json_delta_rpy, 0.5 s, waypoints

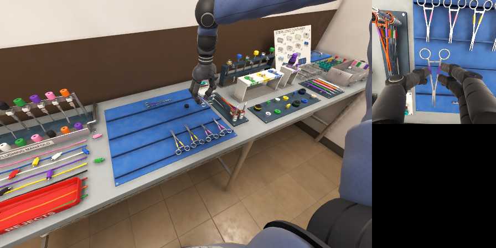R 725 -258 108, 0 -1 -100, -20 98 -1, 18, tips 0 -20 177, 15 22 179, -15 19 178. Base. Head -14 44. Camera 135 -26 538, 69 -17 -70, -24 -97 0

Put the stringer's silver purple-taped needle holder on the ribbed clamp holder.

{"arm": {"position": {"x": 31.0, "y": 103.5, "z": -43.1}, "rotation": {"roll": 0.5, "pitch": -0.3, "yaw": 0.0}, "grip": 0.02, "thumb": {"thumb_x": 0.0, "thumb_y": 11.2, "thumb_z": -3.8}, "index": {"index_x": 0.0, "index_y": -11.1, "index_z": -3.3}, "middle": {"middle_x": 0.0, "middle_y": -7.0, "middle_z": -2.5}}, "head": {"pan": 0.1, "tilt": 0.0}}
